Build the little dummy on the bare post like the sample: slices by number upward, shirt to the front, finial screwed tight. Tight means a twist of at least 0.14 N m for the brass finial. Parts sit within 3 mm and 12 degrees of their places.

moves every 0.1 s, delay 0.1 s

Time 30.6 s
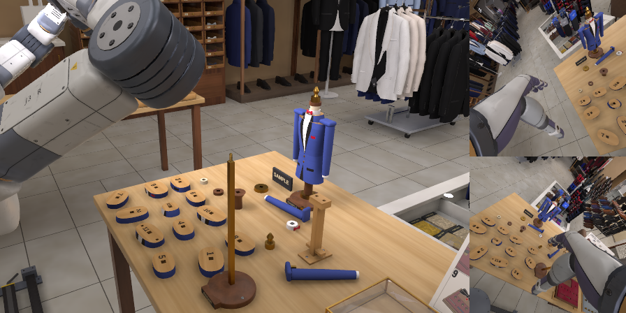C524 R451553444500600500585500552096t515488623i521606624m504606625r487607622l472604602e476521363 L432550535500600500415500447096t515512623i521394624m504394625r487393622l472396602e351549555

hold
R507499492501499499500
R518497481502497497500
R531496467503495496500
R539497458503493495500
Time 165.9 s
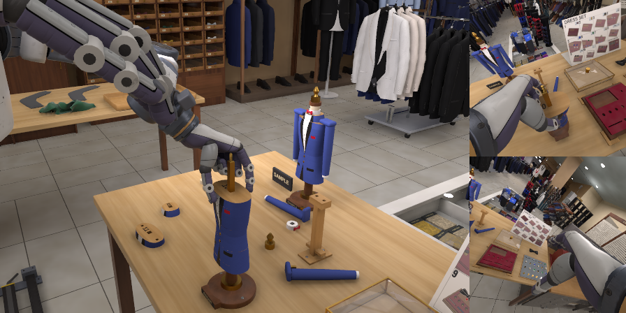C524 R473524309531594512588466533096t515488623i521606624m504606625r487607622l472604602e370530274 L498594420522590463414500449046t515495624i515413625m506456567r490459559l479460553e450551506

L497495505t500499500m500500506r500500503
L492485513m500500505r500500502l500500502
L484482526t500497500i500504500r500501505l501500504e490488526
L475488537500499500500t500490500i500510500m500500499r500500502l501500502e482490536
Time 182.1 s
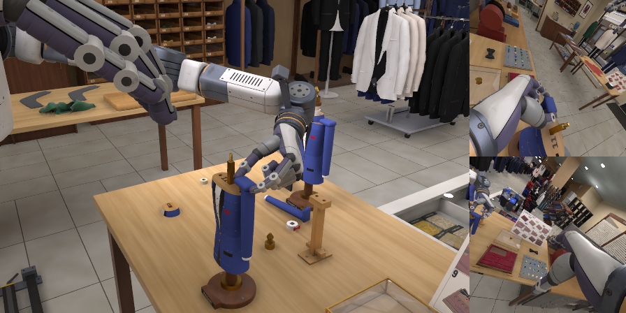C524 R473524309531594512588466533096t515488623i521606624m504606625r487607622l472604602e370530274 L506583409421546459449491586022t513478624i514428625m506455563r490457556l478458551e458550481

L500503499
L500505499
L500506500
L500506501
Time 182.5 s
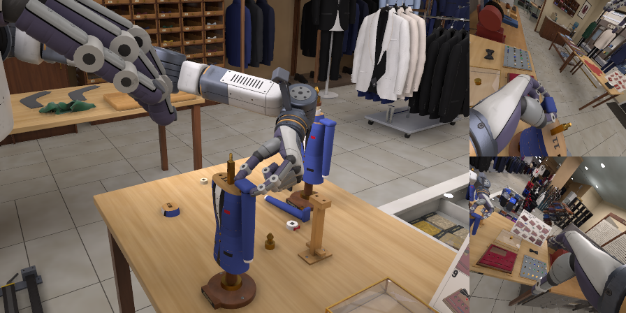C524 R473524308531594512588466533096t515488623i521606624m504606625r487607622l472604602e370530274 L506585408421546459450491586022t513478624i514428625m506455563r490457556l478458551e458550479

L500506500t503477494
L500506500
L500506500
L500505500
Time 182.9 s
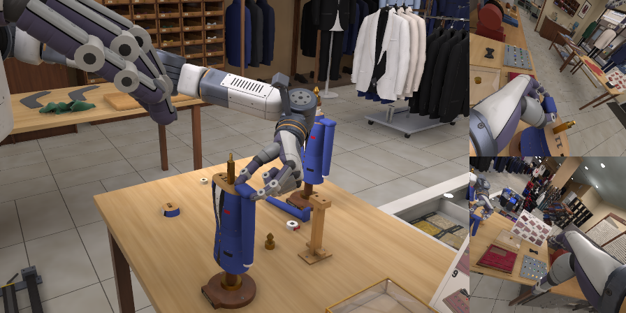C524 R473524309531594512588466533096t515488623i521606624m504606625r487607622l472604602e370530274 L506587409421546459450491586022t514478624i514428625m506455563r490457556l478458551e458551478

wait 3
Lt500488498i502511498
L500500500t499500500i500501500
Lt500502500i500498500
Lt500504500i500496500
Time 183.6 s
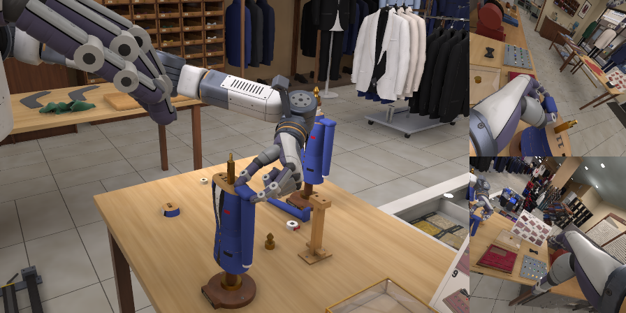C524 R473524309531594512588466533096t515488623i521606624m504606625r487607622l472604602e370530274 L506588408421546459450491586024t515480625i514427625m506455563r490457556l478458551e458551478

Lt500507500i500493500m500501503r500501502l500501502
Lm500501507r501503503l500501504
Lt500503500i500497500m500502507r500502506l500501503
L500497500m500500506r500501504l501502503
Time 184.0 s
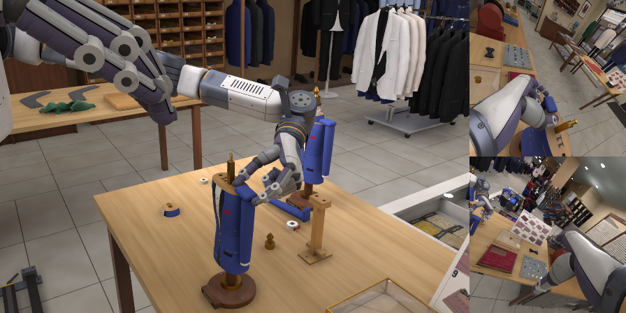C524 R473524309531594512588466533096t515488623i521606624m504606625r487607622l472604602e370530274 L506588409421546459450491586033t515486625i514420625m506456568r490460558l478459554e458551478

L501486500m500500504l501502503
L505475504t500494500i500505500m500500504r500500505l501501505
L514473516501495498500
L523482529502490495500i500505500
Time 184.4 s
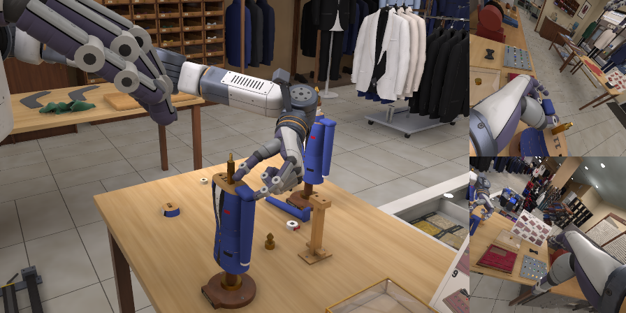C524 R473524309531594512588466533096t515488623i521606624m504606625r487607622l472604602e370530274 L507582409421546459450491586029t515483625i514423625m506457574r490460564l479461559e458548481

L524499541505482492500t501497500i501504500e491494553
L520514547507477490500t501490498i502511498m500500498r500499498l500499498e481500569
L515525550509473489500t501495499i501506499m500500499r500500499l500500499e473503576
L513529547510472489500t500502500i500498500m500500501r500500501
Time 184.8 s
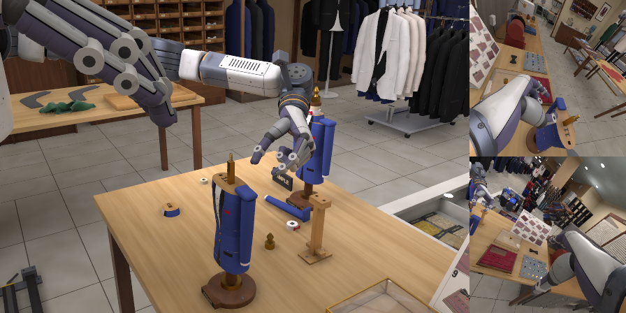C524 R474524308531594512588466533096t515488623i521606624m504606625r487607622l472604602e370530274 L516583424439557446430492571016t516476624i516431624m506457573r490460565l478461559e453547503

L513531545511472490500i499494501m500500501
L513532543512472491500r500500501
L514533542513472492500
L515532541514472494500e484480527
